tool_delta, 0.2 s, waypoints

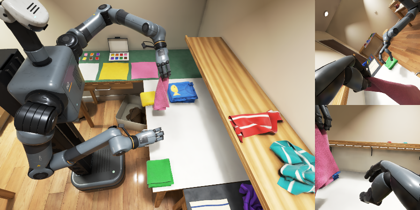R 22 729 416, 38 69 61, 90 -44 -7, 40, tips 17 19 124, 26 75 125, 6 75 125, -15 75 121. L 61 530 647, 30 93 -23, -1 24 97, 0, tips 13 -40 123, 24 -48 124, 6 -51 125, -13 -48 121. Base. Camera 1721, 4 77 64, 100 -5 0

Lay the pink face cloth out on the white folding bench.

R504510504507502497490t500505500i499495500m500495500r500495500 L500500500500500500500t509462479i498522488m500513493r500499500 B500500500
